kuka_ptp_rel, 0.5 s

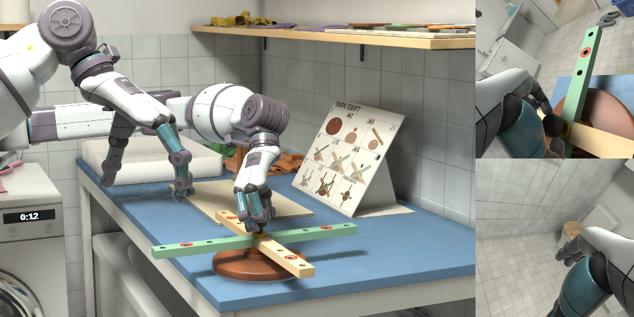R joints 134 84 -65 104 72 -96 43, 640 -609 290, 0 0 -100, 87 -49 0, 119, tips 21 -14 152, 30 130 154, 6 130 155. L joints 130 15 -87 73 116 -64 -63, 825 -163 90, 23 -7 -97, 35 94 2, 26, tips 24 -26 133, 25 -90 135, 9 -55 93. Torso joints 287. Camera 795 -1773 547, -1 98 -19, 100 1 -1

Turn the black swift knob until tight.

R: PTP_REL {A1 0.70, A2 -0.20, A3 0.02, A4 -0.20, A5 0.07, A6 -0.49, A7 -0.16}
L: PTP_REL {A1 11.69, A2 1.92, A3 -14.85, A4 13.31, A5 -23.05, A6 15.71, A7 56.82}
L: GRIP(25.7)
SET_torso({t1 -4.3})
